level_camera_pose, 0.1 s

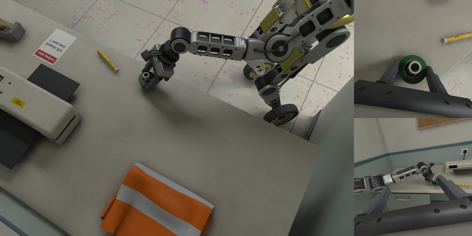R 125 634 834, -31 7 -95, -95 -8 31, 110. L -140 864 545, -58 80 -13, -22 0 97, 60. Camera 896, -4 91 41, 100 4 0
R531659459469507405405492531110 L465716386442580487478500597060

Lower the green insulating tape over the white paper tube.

L465719386442580487478500597050
